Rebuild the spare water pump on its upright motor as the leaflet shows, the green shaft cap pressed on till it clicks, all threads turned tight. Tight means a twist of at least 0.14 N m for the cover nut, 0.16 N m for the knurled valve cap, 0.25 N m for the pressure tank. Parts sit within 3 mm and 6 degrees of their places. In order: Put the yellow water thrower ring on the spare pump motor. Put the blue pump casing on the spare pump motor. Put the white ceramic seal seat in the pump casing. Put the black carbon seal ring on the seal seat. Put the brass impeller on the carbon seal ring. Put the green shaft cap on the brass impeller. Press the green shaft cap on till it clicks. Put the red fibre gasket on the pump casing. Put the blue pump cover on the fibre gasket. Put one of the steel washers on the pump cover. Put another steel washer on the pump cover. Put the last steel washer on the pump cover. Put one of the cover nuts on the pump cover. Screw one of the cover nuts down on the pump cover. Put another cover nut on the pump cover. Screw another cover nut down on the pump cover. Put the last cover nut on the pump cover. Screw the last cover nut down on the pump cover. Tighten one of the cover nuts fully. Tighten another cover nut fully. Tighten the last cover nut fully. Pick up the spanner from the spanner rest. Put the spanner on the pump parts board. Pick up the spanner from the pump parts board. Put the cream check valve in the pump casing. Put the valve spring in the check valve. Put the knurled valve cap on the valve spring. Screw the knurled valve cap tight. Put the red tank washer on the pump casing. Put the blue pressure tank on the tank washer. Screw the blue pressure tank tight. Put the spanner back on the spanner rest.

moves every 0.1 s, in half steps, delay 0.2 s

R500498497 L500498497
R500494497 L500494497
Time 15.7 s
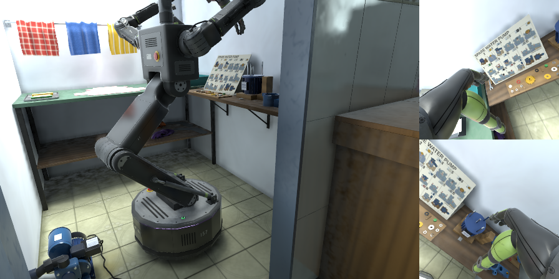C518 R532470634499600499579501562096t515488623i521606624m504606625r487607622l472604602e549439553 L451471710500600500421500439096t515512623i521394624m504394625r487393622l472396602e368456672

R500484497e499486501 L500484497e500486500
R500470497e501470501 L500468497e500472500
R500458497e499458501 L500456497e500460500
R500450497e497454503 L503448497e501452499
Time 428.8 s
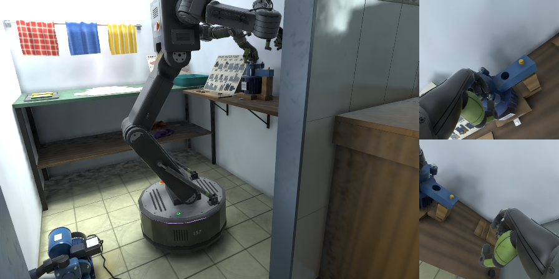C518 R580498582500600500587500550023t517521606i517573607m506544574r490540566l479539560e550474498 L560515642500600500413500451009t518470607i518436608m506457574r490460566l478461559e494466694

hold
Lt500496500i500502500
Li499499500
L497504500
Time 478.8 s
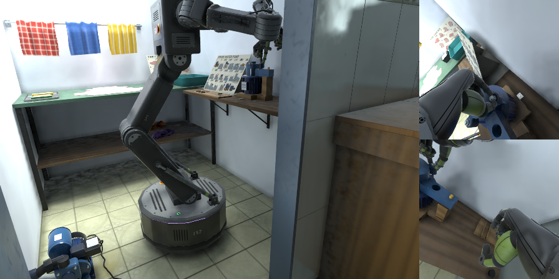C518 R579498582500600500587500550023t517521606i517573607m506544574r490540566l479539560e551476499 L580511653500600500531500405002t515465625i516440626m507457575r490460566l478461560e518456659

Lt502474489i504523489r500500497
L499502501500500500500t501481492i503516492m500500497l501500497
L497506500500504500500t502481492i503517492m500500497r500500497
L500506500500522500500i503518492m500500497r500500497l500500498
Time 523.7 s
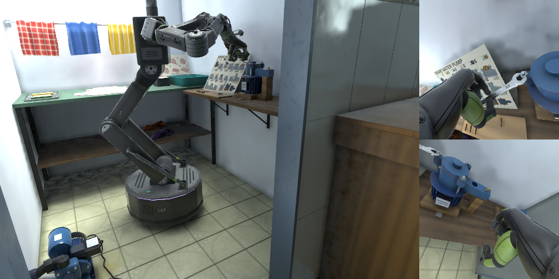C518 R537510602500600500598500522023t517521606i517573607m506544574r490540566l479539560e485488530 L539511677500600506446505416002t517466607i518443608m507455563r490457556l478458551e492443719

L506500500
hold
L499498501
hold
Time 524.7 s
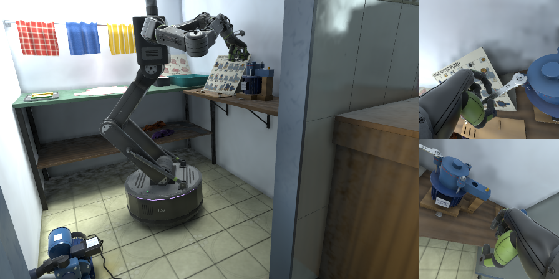C518 R537510602500600500598500522023t517521606i517573607m506544574r490540566l479539560e485488530 L542511677500600506443505418000t517462605i523451603m507455563r490457556l478458551e492444719

L512500519499530499500t502494497i497502501
L512500519499532499500t500498502i498499503m499501511r500503510l501503509
L512498519500534500500t501497502e481496536
L509498513500524500500
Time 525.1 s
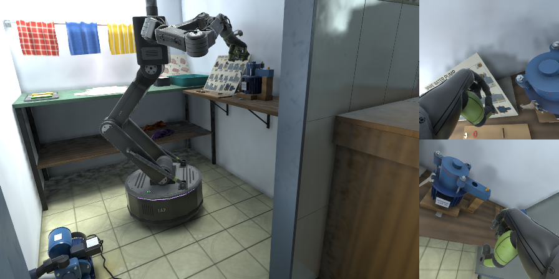C518 R537510602500600500598500522023t517521606i517573607m506544574r490540566l479539560e485488530 L544511680501600506428505430000t517460605i520450606m507455563r490457556l478458551e489444726

Lt501498498i500502499m500500502r500500502l500500501
L499498501t501497497i501504498m500500498r500500498l500500498
Lm500500497r500500497l501500497
Lm500500497r500500497
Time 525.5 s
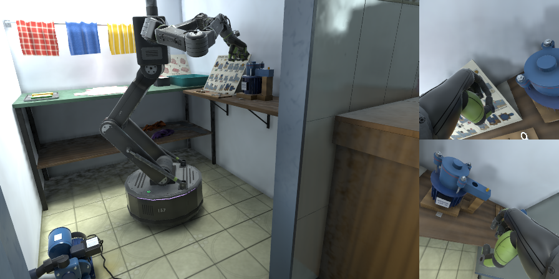C518 R537510602500600500598500522023t517521606i517573607m506544574r490540566l479539560e485488530 L546511682502600506419505441000t517460607i519448608m506457573r490460565l479461559e487443729

Li500502499m500500497r500499498l501499498
Lr500499498
Lt501497498l500499499
Ll500500499
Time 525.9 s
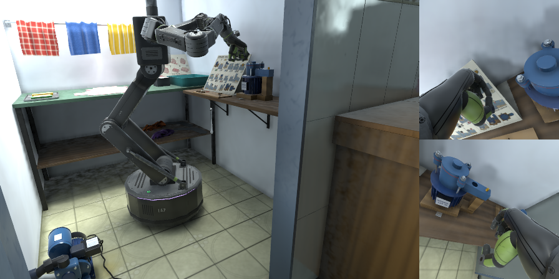C518 R537510602500600500598500522023t517521606i517573607m506544574r490540566l479539560e485488530 L546511682502600506420505441000t517460607i519449607m506457569r490459562l479460556e487443729

Lt501498498
Li500501499
Lt501498499
hold
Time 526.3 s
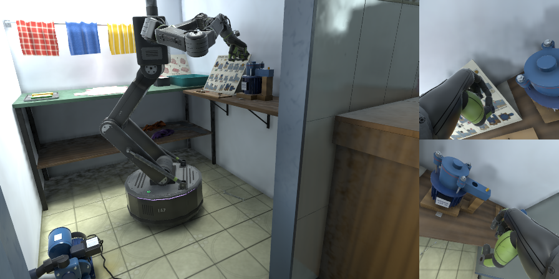C518 R537510602500600500598500522023t517521606i517573607m506544574r490540566l479539560e485488530 L546511682502600506420505441000t517461606i519449607m506457569r490459561l479460555e487443729

hold
hold
hold
hold
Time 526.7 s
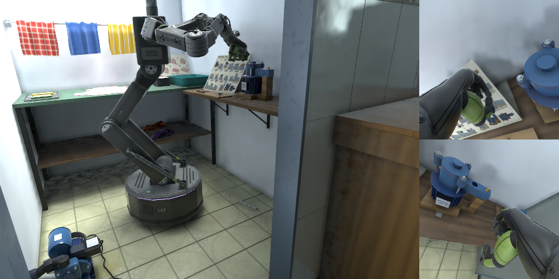C518 R537510602500600500598500522023t517521606i517573607m506544574r490540566l479539560e485488530 L546511682502600506420505441000t517461606i519449607m506457569r490459561l479460555e487443729

L484490509500508500500t501499499i500499500
L468482518499516501500t500505500i499492501m500500502r500500502l500500502
L454474530496524501500t500511501i498485501r500500503l500500503
L446468535496528501500t500513501i498484501m500500502
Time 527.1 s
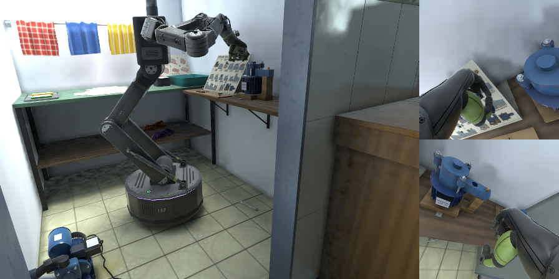C518 R537511601500600500598500522023t517521606i517573607m506544574r490540566l479539560e485488530 L544510683502600506417505444000t517461606i519448607m506457569r490459561l479460555e485443733

L441466536497530503500t500510501m500500502r500500502
L441468536496530504500t500505499m500500504r500500502l500500501
L443470535496530504500e427500565
L447470534497528503500r500501501l500501501
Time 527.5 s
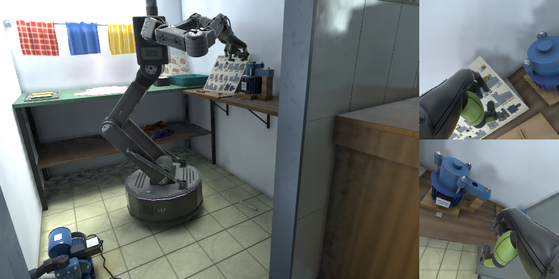C518 R537510602500600500598500522023t517521606i517573607m506544574r490540566l479539560e485488530 L533504690502600503407503462014t517474607i517432608m506457571r490459564l479460558e471442749

L456474526497524503500r500501501
L468480518497518503500t500499501i500501500
L484488509
L494496503500502500500t500499500
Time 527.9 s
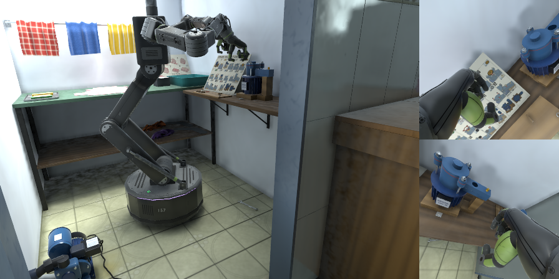C518 R537510602500600500598500522023t517521606i517573607m506544574r490540566l479539560e485488530 L523498696500600500402500481015t517475606i517431608m506457574r490460566l478461559e458443759

hold
hold
hold
B501498495
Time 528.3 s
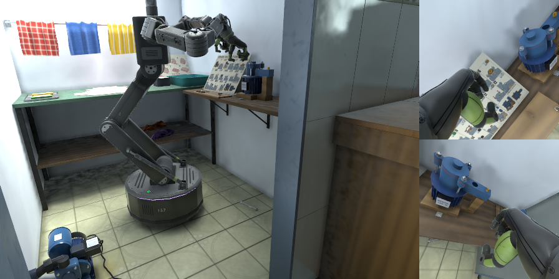C518 R537511602500600500598500522023t517521606i517573607m506544574r490540566l479539560e485488530 L522497697500600500401500483014t517473606i517432608m506457574r490460566l478461559e457444759

B504494486
B507489475
B510484466
B513479456
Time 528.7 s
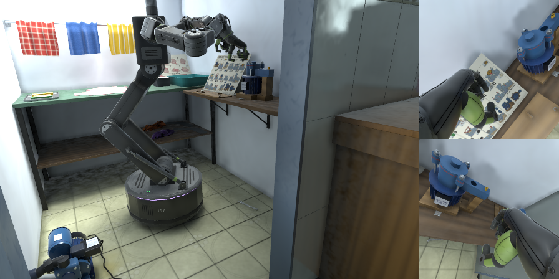C518 R537510598500600499598500519023t517521606i517573607m506544574r490540566l479539560e483488525 L524497693500600500401500485014t517473606i517432608m506457574r490460566l478461559e464444756

B515475448
B516472440
B517469434
B519467428
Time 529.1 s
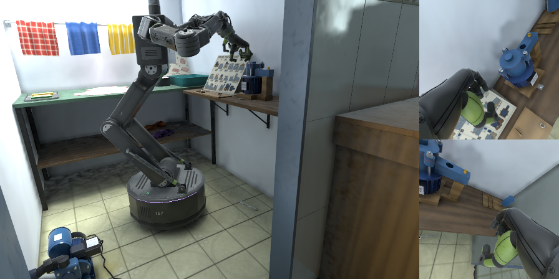C518 R537510572500600500600500506023t517521606i517573607m506544574r490540566l479539560e472488506 L537498668500600500400500499014t517473606i517432608m506457574r490460566l478461559e487444737

B520465424
B521463421
B522461419
B522461418
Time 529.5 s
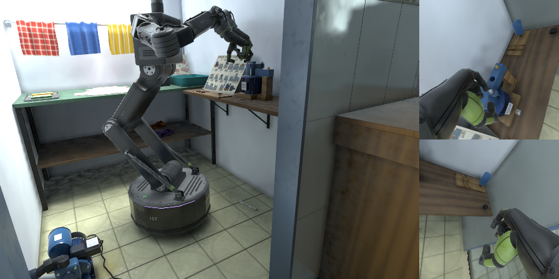C518 R528510533500600500599500484023t517521606i517573607m506544574r490540566l479539560e450488483 L550498627500600500402500521014t517473606i517432608m506457574r490460566l478461559e517444704

B521462420
B520463422
B519465425
B519468430
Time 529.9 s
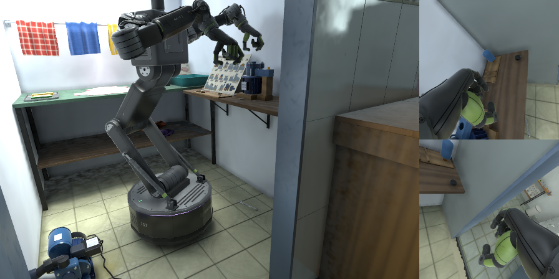C518 R507511488500600500591500458023t517521606i517573607m506544574r490540566l479539560e422488463 L553498573500600500411500546014t517473606i517432608m506457574r490460566l478461559e539444662

B518471436
B515474443
B513477451
B511481460
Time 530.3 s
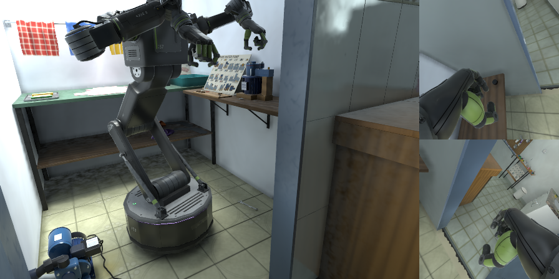C518 R487510463500600500582500443023t517521606i517573607m506544574r490540566l479539560e396488453 L547497539500600500421500561014t517473606i517432608m506457574r490460566l478461559e550444625

B509486469
B506491479
B503495489
hold
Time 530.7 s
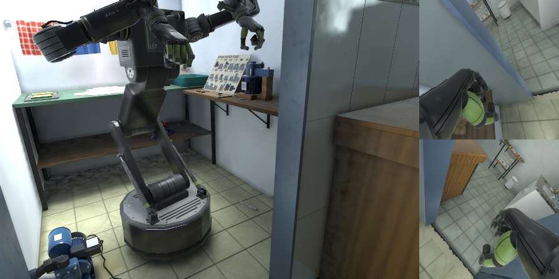C518 R471511449500600500575500434023t517521606i517573607m506544574r490540566l479539560e382488449 L539497518500600500428500570014t517473606i517432608m506457574r490460566l478461559e552444606

hold
hold
hold
hold
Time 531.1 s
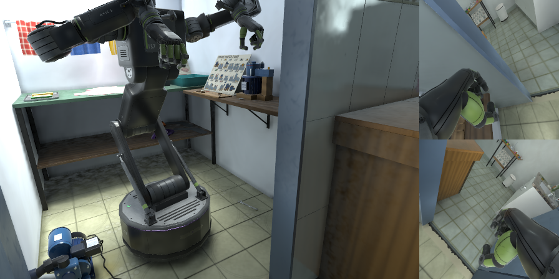C518 R470510449500600500575500433023t517521606i517573607m506544574r490540566l479539560e381488449 L539497516500600500429500570014t517473606i517432608m506457574r490460566l478461559e552444605

hold
hold
hold
hold
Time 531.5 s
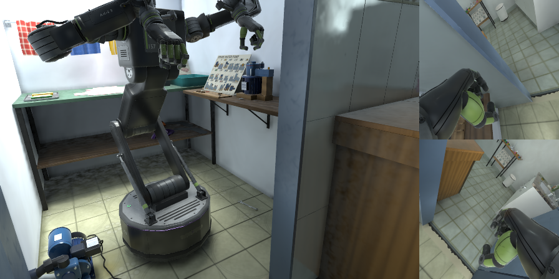C518 R470510449500600500575500433023t517521606i517573607m506544574r490540566l479539560e382488449 L539497516500600500429500570014t517473606i517432608m506457574r490460566l478461559e552444605

L499500499
L499502496500502500500
L499504493
L496506490499504499500e505512488
L495508486497504497500e508520485
L495512483497504497500e507520481
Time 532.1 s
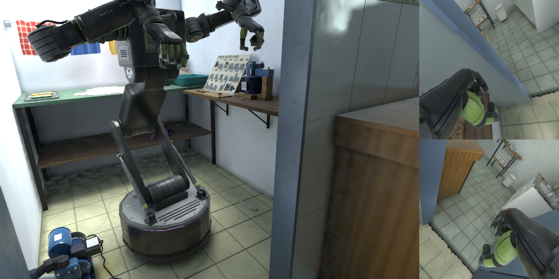C518 R470510449500600500575500433023t517521606i517573607m506544574r490540566l479539560e382488449 L539498515500600500430500571014t517473606i517432608m506457574r490460566l478461559e553445603

L495516480499506499500e507522478
L494516476499508499500e508526476
L494520473497506497500e509530474
L492524473496506498500e509538474
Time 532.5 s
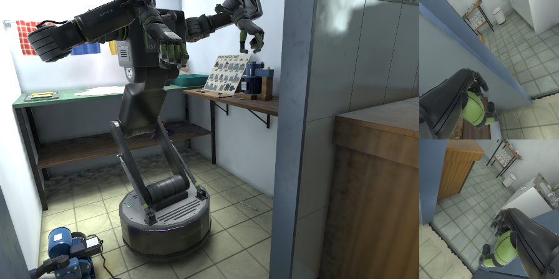C518 R470510449500600500575500433023t517521606i517573607m506544574r490540566l479539560e382488449 L538502510502600499433502575014t517473606i517432608m506457574r490460566l478461559e555449599

L489526470496508498500e507538472
L488528468494508500500e506546471
L486532467494508500500e505552469
L486536467493506501500e504558475
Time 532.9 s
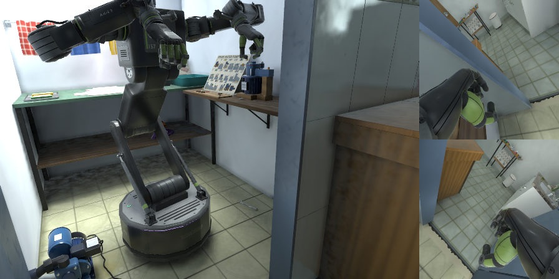C518 R470510449500600500575500433023t517521606i517573607m506544574r490540566l479539560e382488449 L536507504503600496437505577014t517473606i517432608m506457574r490460566l478461559e556458593

L485538465494506503500e503562473
L483540467493506504500e498568477
L483542469491504502500e494574478
L485548471491502505500e491580484
